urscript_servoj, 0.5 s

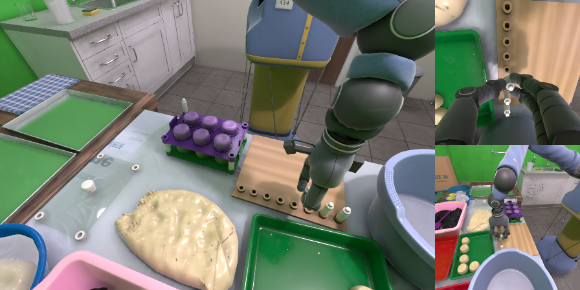R joints 111 5 -122 82 -63 28 -5, 823 88 94, -6 1 -100, -99 14 6, 4, tips 0 -13 176, 15 13 178, -15 14 178. Torso joints 563. Camera 1119 -44 520, -66 -20 -72, -27 96 -2
servoj([1.9435, 0.0858, -2.1220, 1.4382, -1.1067, 0.4912, -0.0793])
rq_move(248)
set_thumb([0.000, -0.013, 0.176])
set_index([0.015, 0.013, 0.178])
set_middle([-0.015, 0.014, 0.178])
set_torso([0.563])

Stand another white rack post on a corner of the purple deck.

servoj([2.0053, 0.2834, -2.1428, 1.6294, -1.1131, 0.4511, -0.1145])
rq_move(255)
set_thumb([0.000, -0.009, 0.175])
set_index([0.015, 0.009, 0.177])
set_middle([-0.015, 0.011, 0.177])
